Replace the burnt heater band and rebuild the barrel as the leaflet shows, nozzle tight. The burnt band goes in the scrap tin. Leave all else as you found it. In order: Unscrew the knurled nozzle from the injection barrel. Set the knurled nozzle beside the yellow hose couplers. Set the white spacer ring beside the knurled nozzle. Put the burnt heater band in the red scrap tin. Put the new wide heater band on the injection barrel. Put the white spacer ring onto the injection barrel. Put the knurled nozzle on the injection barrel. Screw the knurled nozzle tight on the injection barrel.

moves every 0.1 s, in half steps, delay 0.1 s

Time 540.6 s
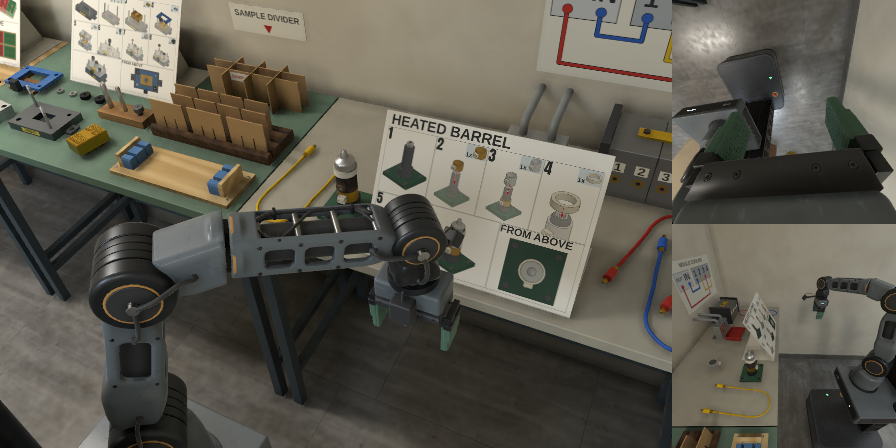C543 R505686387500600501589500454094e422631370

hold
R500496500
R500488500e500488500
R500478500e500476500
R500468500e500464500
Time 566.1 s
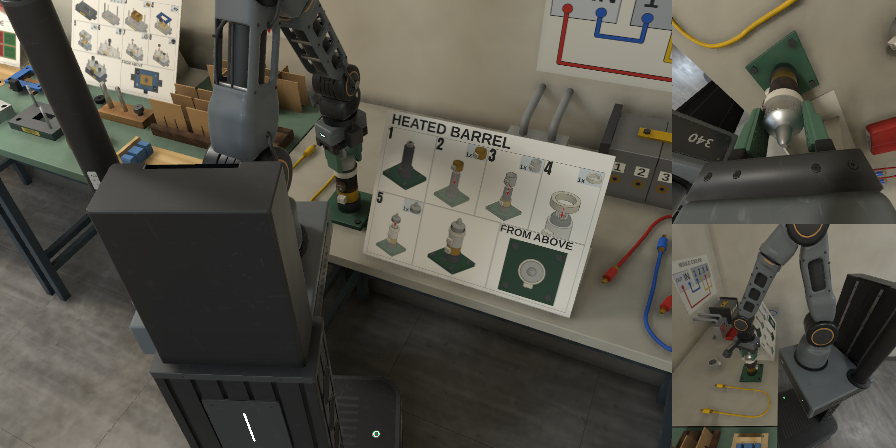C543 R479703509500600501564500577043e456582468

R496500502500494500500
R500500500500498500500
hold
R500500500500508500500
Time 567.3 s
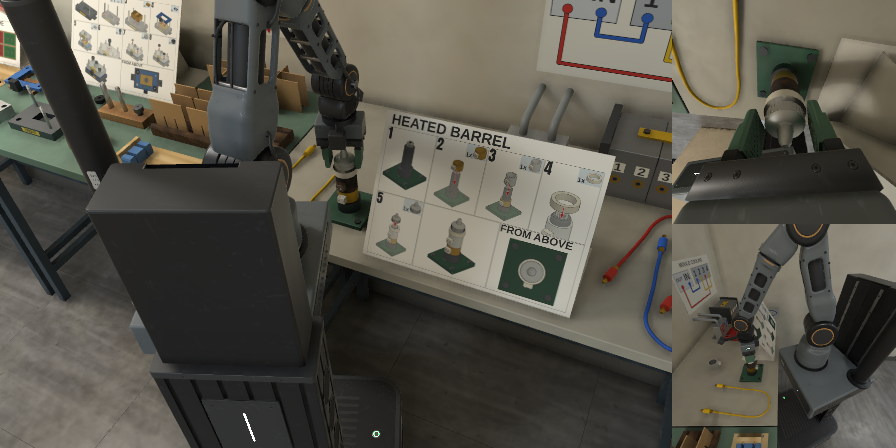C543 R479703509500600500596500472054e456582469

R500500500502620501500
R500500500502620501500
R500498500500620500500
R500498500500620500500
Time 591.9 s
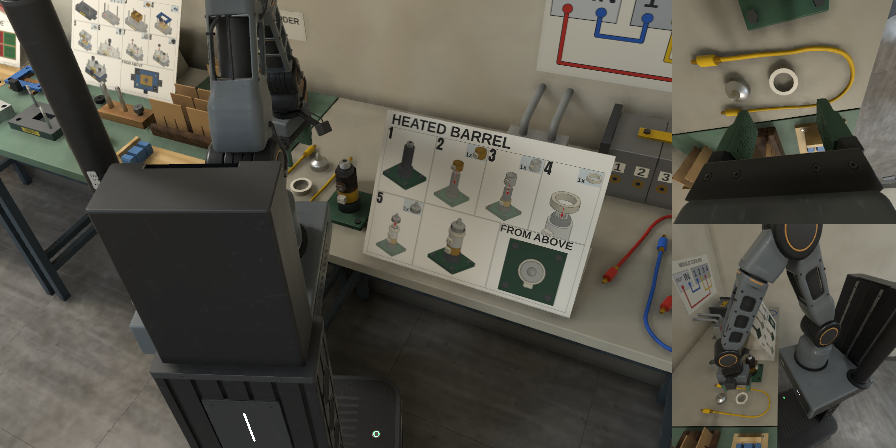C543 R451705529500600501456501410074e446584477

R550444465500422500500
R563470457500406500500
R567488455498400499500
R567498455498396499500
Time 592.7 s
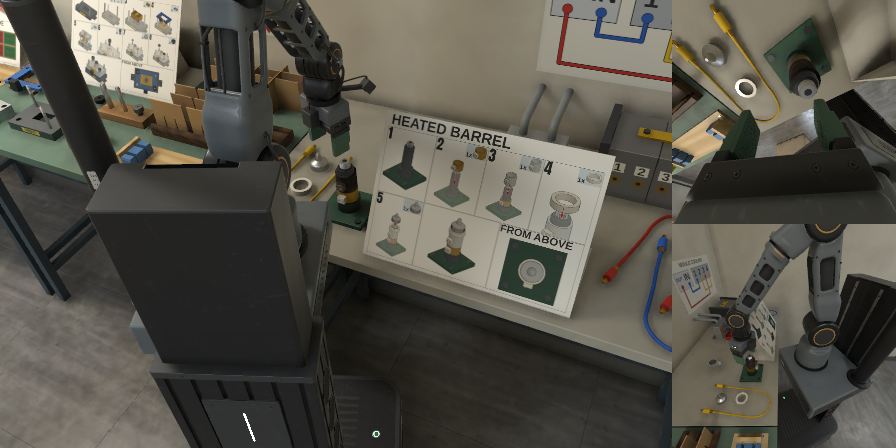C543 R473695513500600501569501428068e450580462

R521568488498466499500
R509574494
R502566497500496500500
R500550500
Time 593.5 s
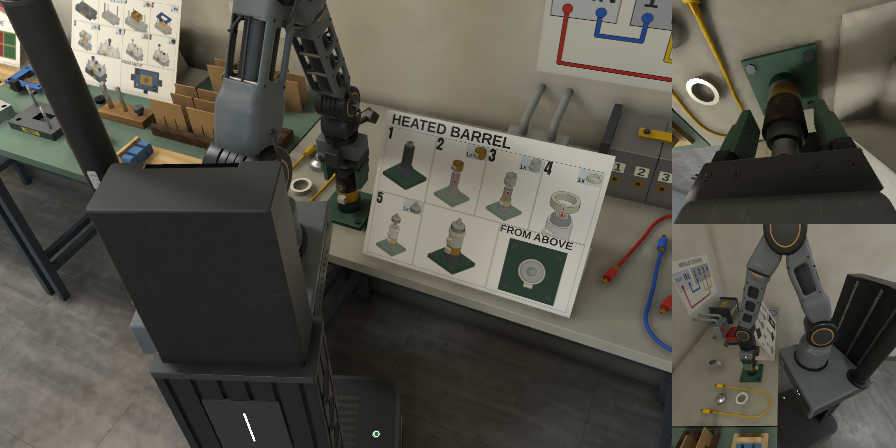C543 R479715509501600501587500451059e461588479

hold
hold
hold
hold
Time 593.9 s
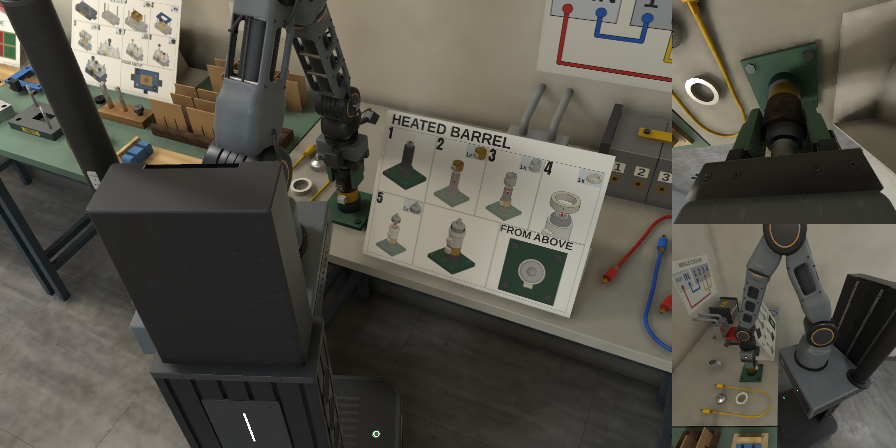C543 R479715509500600501587500451045e462588479

R500484500
R500464500
R500440500
R500426500
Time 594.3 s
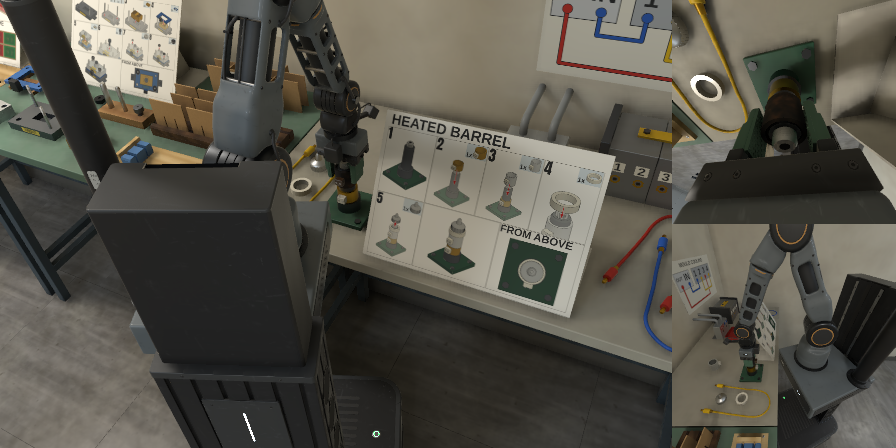C543 R479710509501600501587500451045e460586476

R500418503
R506422512
R521442532500502500500
R536468556
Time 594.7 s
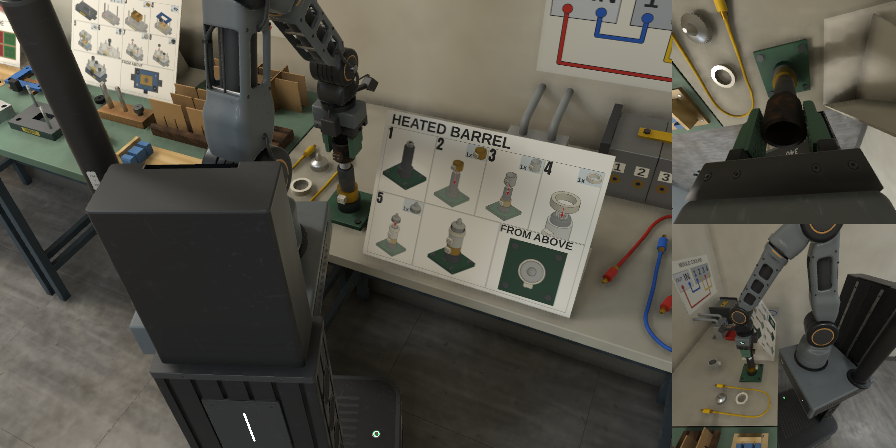C543 R480694511501600501587500451045e452580462

R549492575499502502500
R557506588500504500500
R563514590
R568516586501504498500
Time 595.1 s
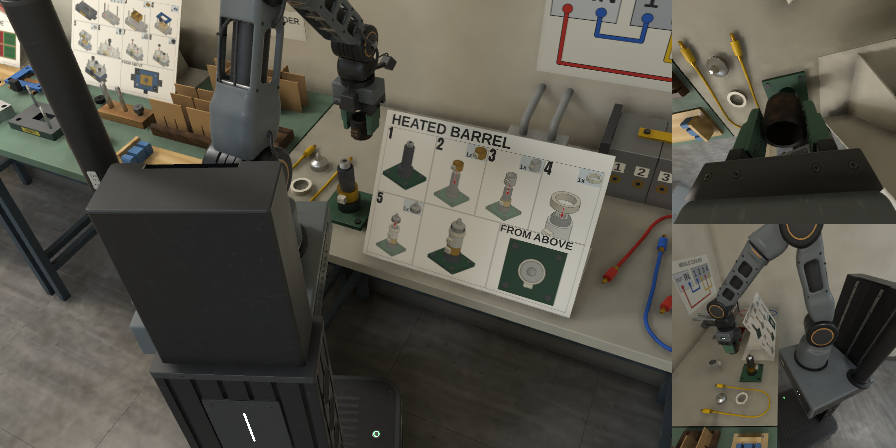C543 R491692527500600501586500449045e457584471

R579518572
R589522557500504500500
R598526531
R604530506501502498500
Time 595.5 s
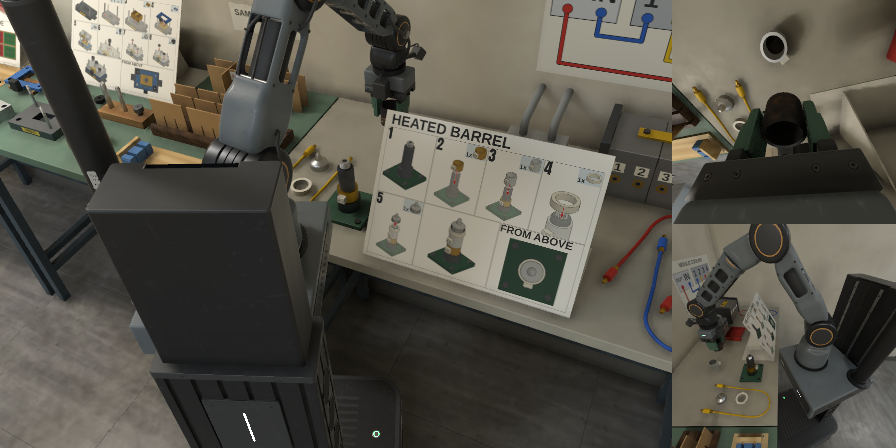C543 R511698541500600500585500447045e472595486

R604530479501502498500
R600530461
R595530450
R594528445501502498500
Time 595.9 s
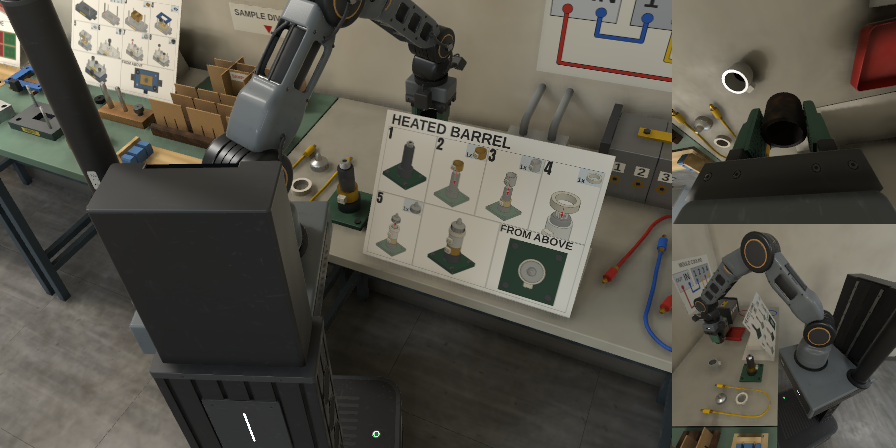C543 R529703535500600500584500446045e481601487

R591528442
R592528441
R592530441
R591528442500502500500
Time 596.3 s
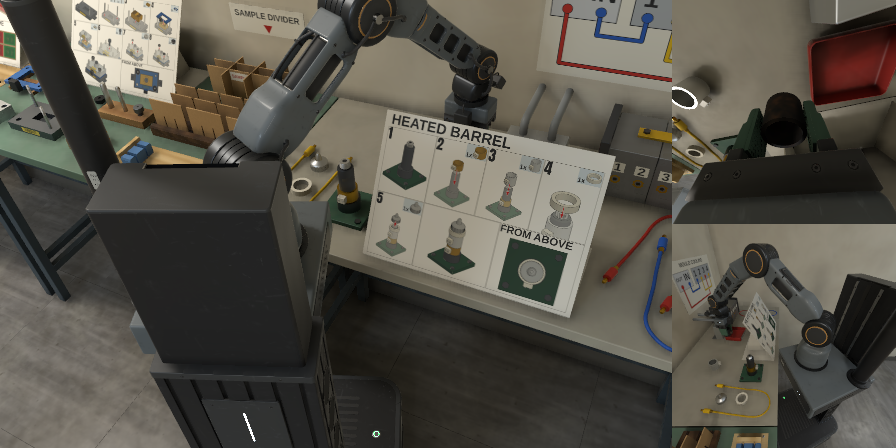C543 R548709523500600501584500446045e492608483

R589526446
R581524450
R563520461
R540514475
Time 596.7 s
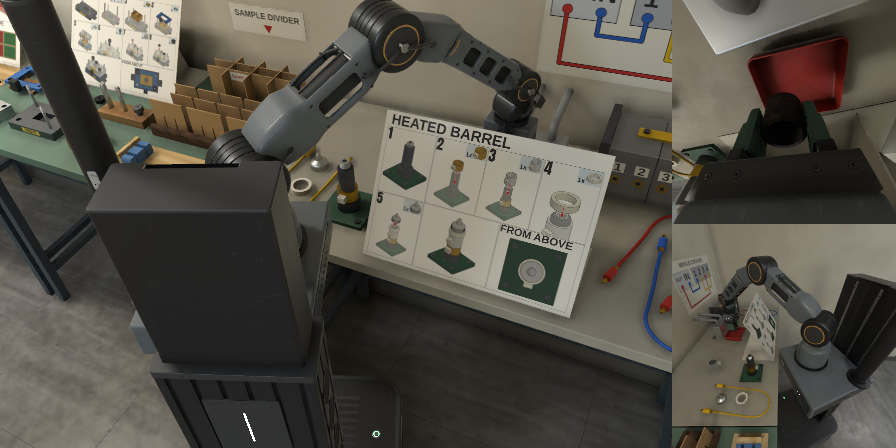C543 R567715511499600501584501445045e504619478

R521506488
hold
hold
R498498499
R500502500
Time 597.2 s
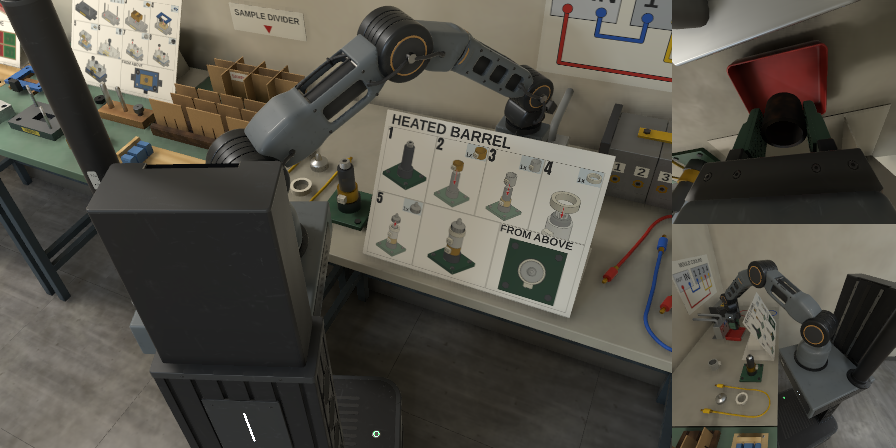C543 R570716509500600501584500445045e506621477

R500518500
R500536503
R500552503
R500560503
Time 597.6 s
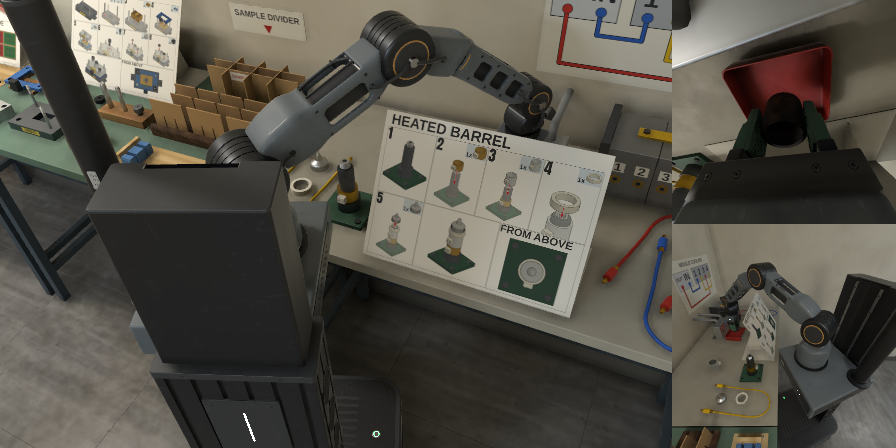C543 R570721510500600501584500445045e507623477

R500552503
R500536503500500500514
R500516500
hold
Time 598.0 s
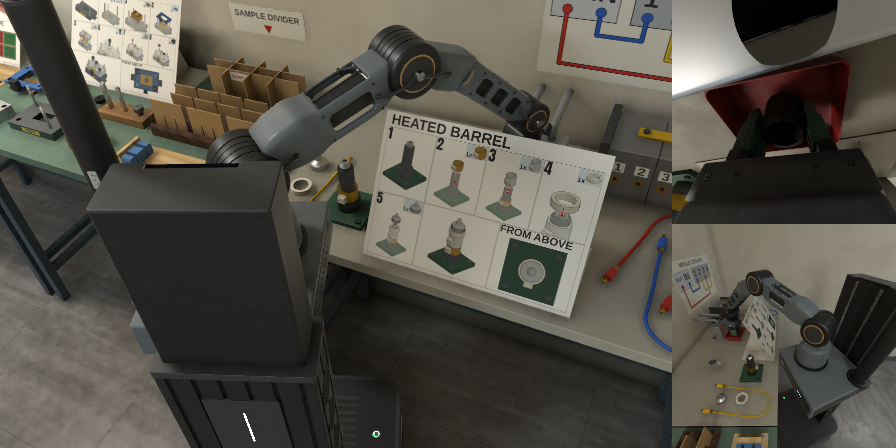C543 R570731510500600501584500445045e509630479

R500502500
hold
hold
hold
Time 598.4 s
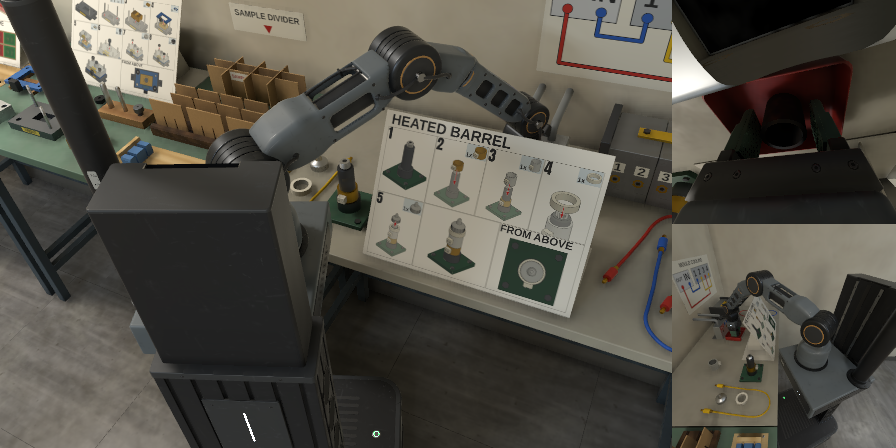C543 R570731510500600501584500445059e509631479

hold
R500484500
R498466499
R497444500
R493430503500500500508
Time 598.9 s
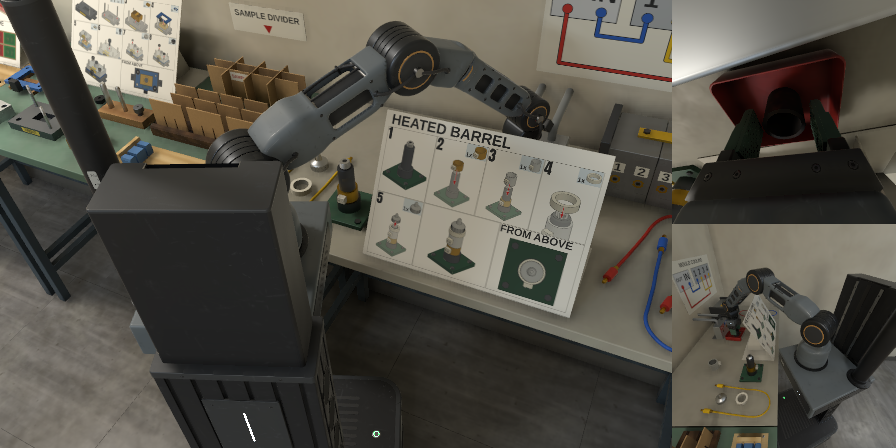C543 R570727510500600501584500445059e509629479

R478432514500496500500
R460446528500490500500
R438468544500484500500
R424486554498480499500
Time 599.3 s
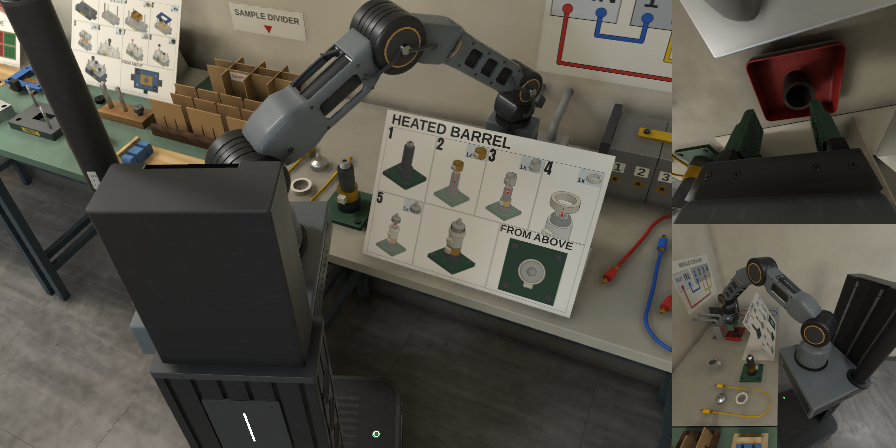C543 R564714514501600501586500449063e503618479

R416496558500480500500
R413498558500480500500
R416496558500478500500
R415496559499478502500
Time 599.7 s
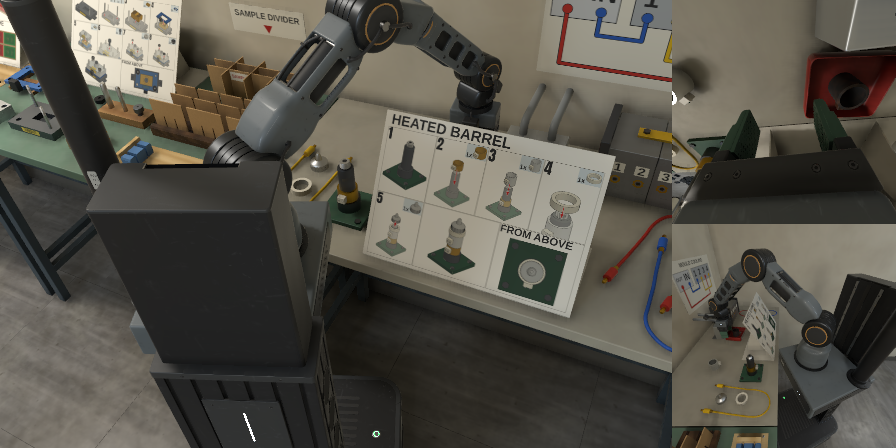C543 R544713528501600501594499465067e492610486

R415496560499480502500
R415496560500480500500
R415498560500478500500
R416500558502478501500
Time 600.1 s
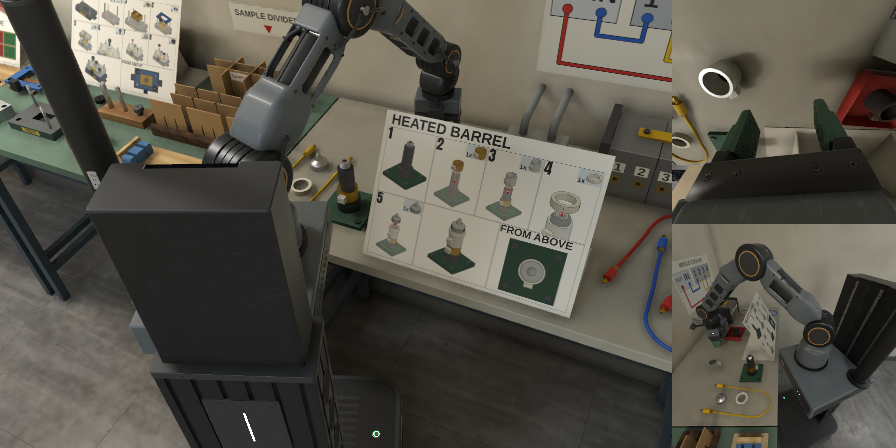C543 R526712541501600500598499479067e483607492

R421504554502480501500
R428512549500482500500
R451520534500488500500
R474524518
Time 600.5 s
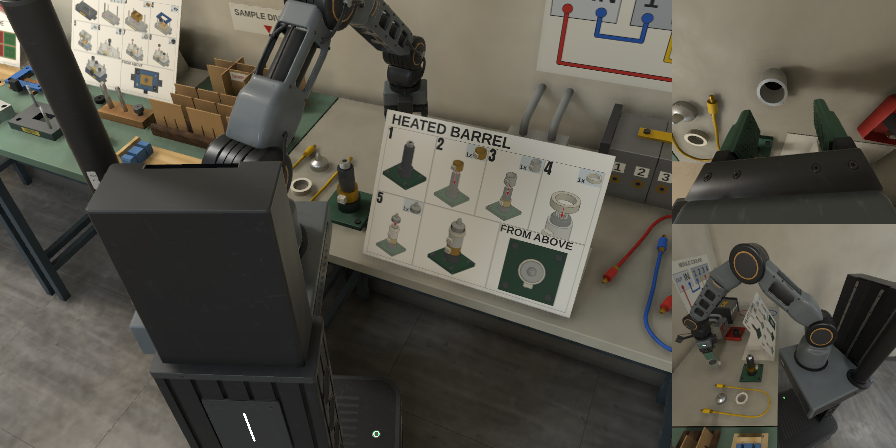C543 R513714551501600500600499491067e478607497

R493516507502498501500
hold
hold
hold
R498516499499498502500
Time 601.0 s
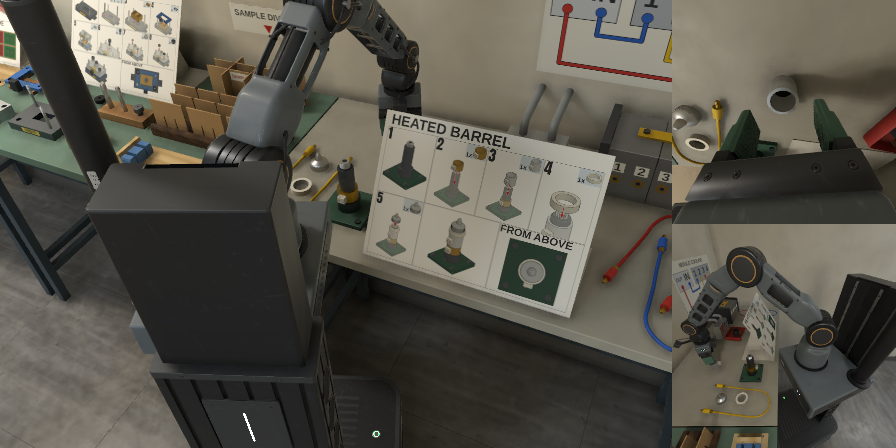C543 R511717552501600501600499493067e477609499

R497536498
R497556498500498500500
R498566499500498500500
R500558500
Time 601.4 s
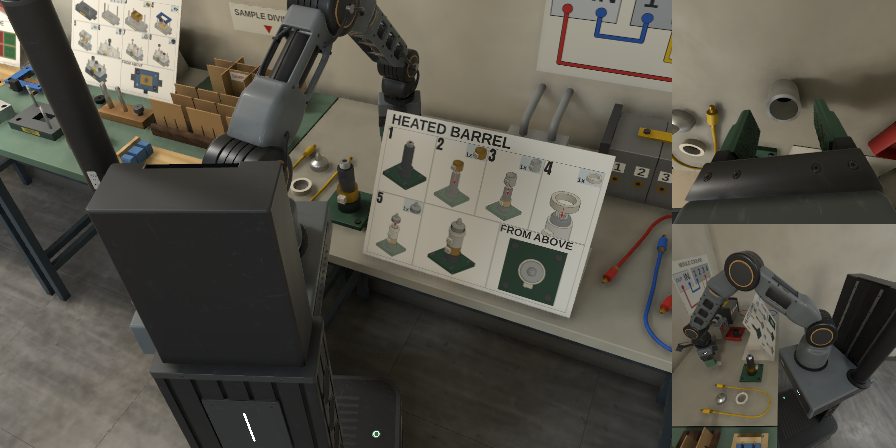C543 R511723552500600500600500494067e478613501

R500542500
R500520500
R500506500
hold
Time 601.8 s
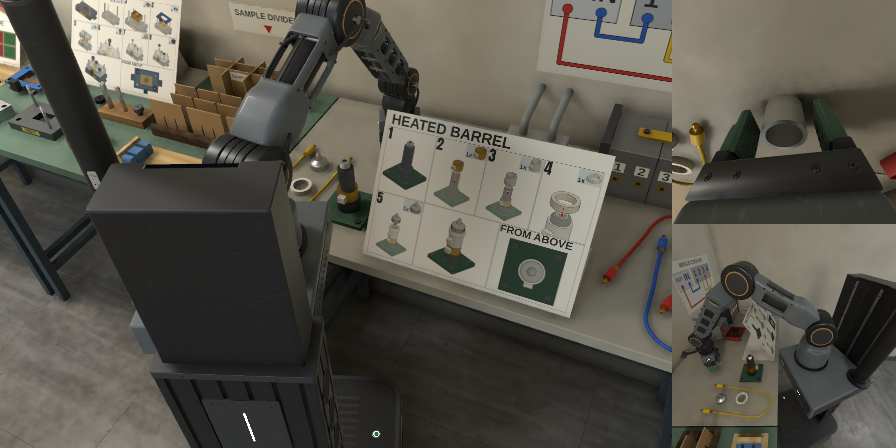C543 R510733552500600500600500495067e480619504

R500500500500500500464
hold
hold
hold
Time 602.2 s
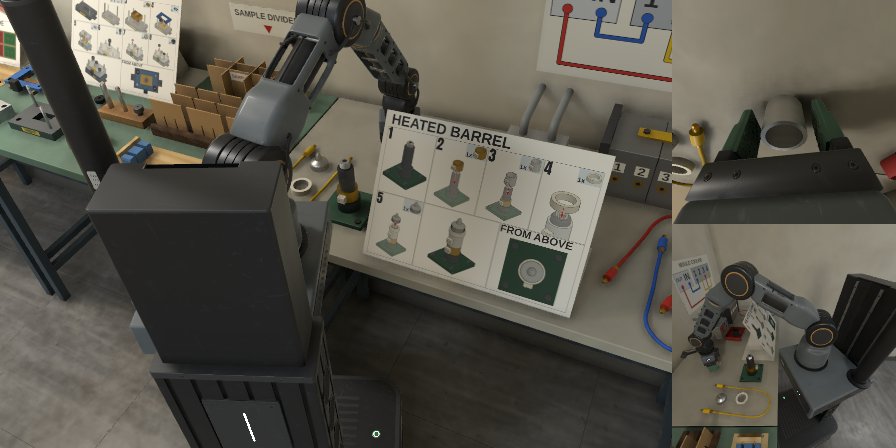C543 R510733552500600500600500495054e480619504

hold
hold
hold
hold
R497484498500504500500
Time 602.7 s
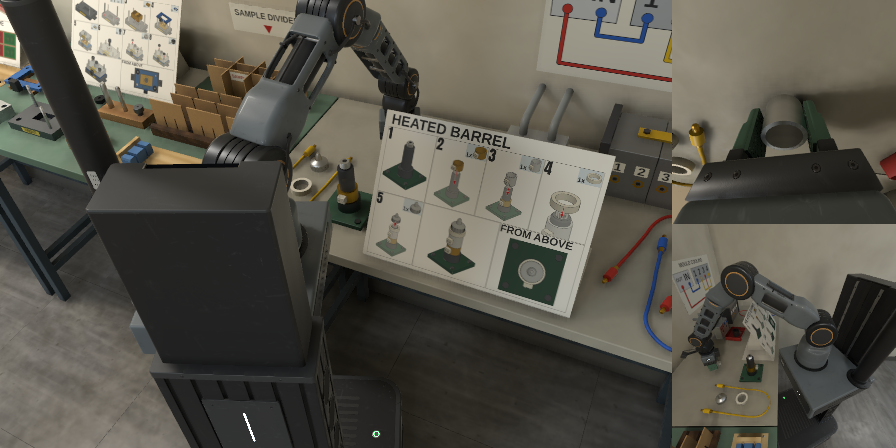C543 R510733552500600500600500495045e480619504

R494466495500508500500
R489438492500516500500
R484418491500522500500
R481402489500524500500
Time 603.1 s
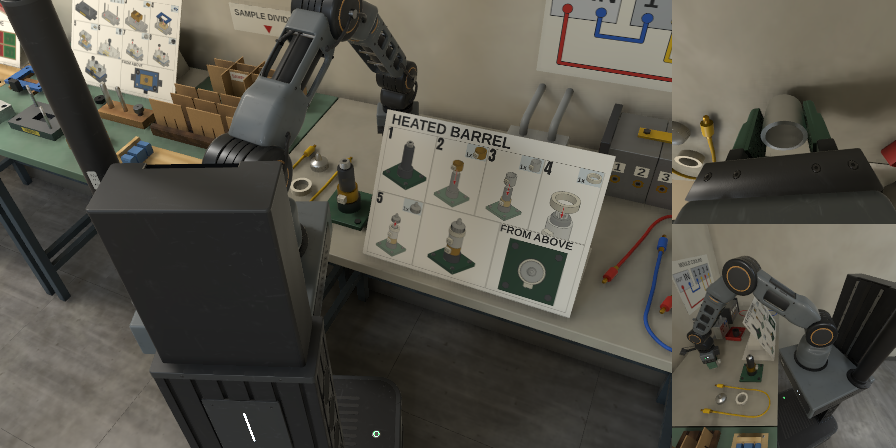C543 R509724551500600501599500486045e477610500

R479398485500526500500
R475400480500526500500
R471404469499526502500
R462418453499524502500
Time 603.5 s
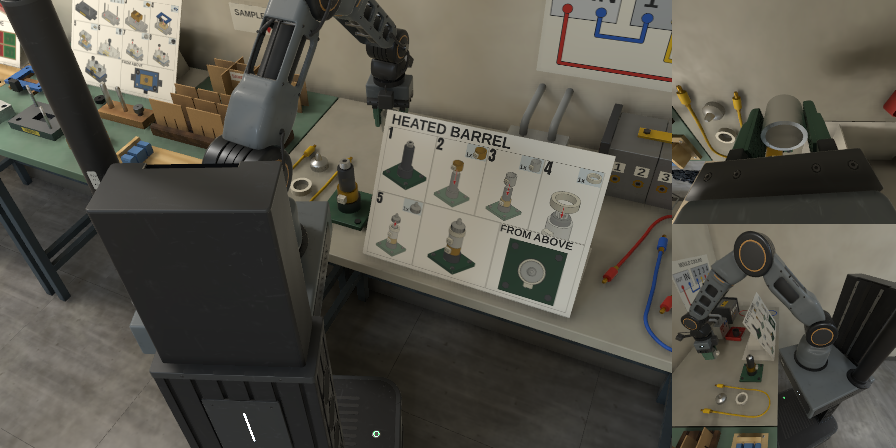C543 R505705548501600501596500470045e471600492

R454434437500520500500
R447458423498514499500
R444476413497510500500
R445490409499508502500
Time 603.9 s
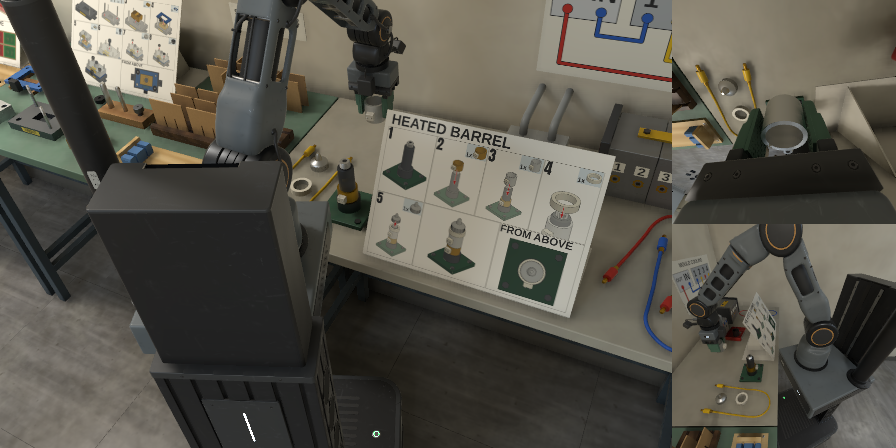C543 R495691536501600501590500457045e462588478

R445498409
R447504413500504500500
R453510422500504500500
R468518445
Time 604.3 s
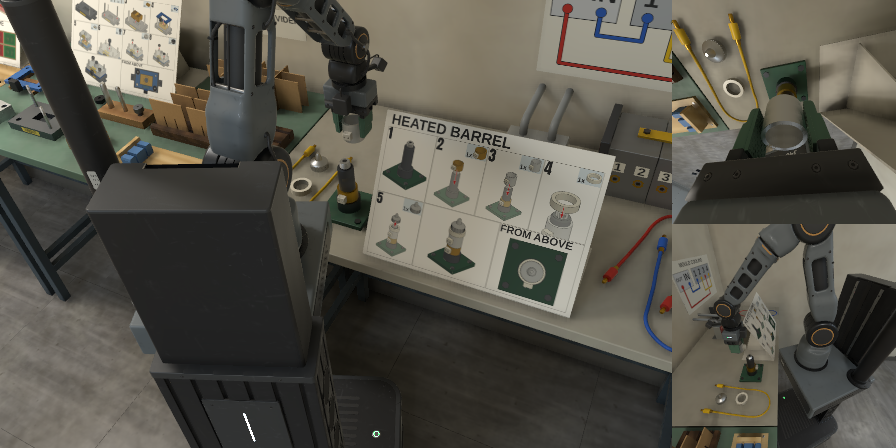C543 R482690515501600501588500452045e451580461

R482524470499502502500
R493516490
hold
hold
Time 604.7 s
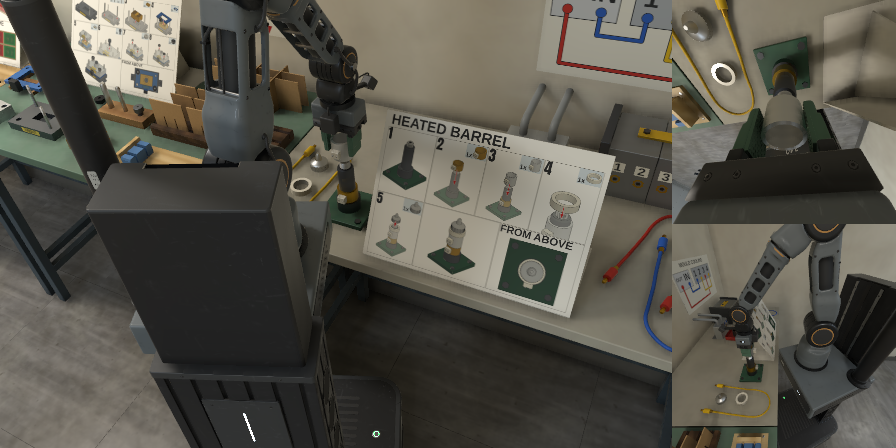C543 R479694509500600501587500451045e451580461

hold
R502512501
R502524501
R502530501
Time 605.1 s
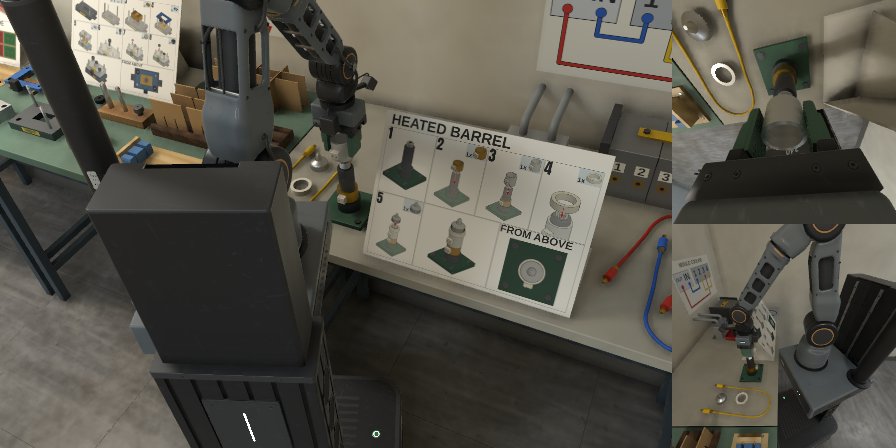C543 R479695509500600501587500451045e451580462

R502530501
R500528500
R500522500
R500512500
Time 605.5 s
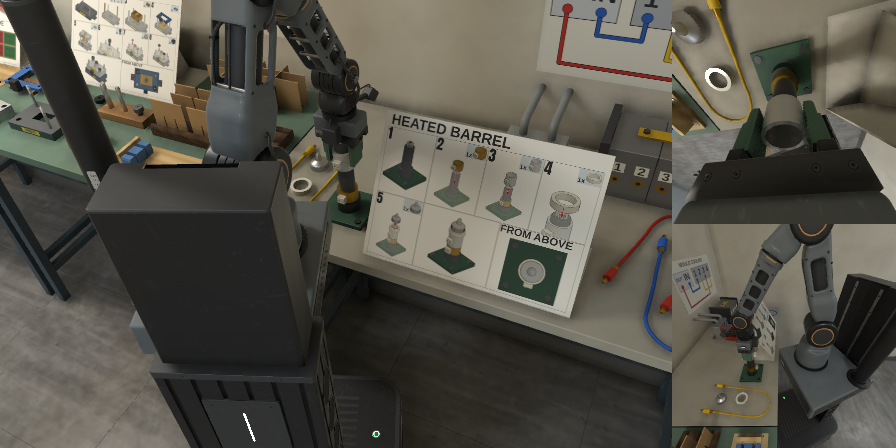C543 R479702510500600501587500451045e455582467

hold
hold
hold
R499514502
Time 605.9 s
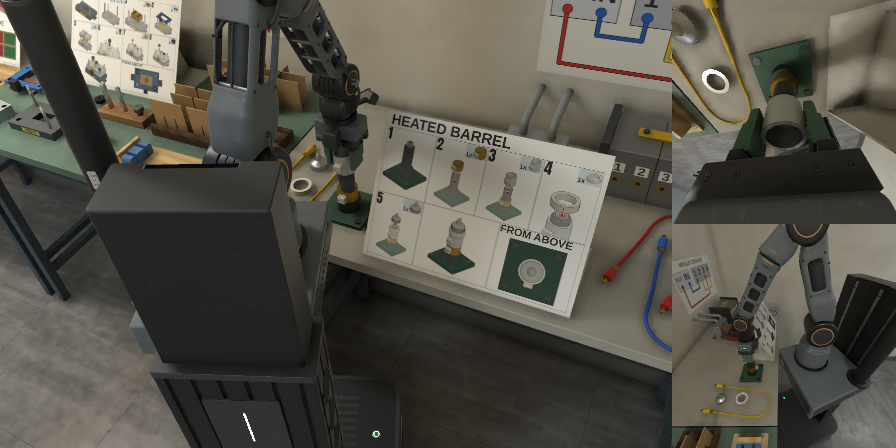C543 R479703509500600501587500451045e456582469

R499530502
R499544502
R499548502
R500542503
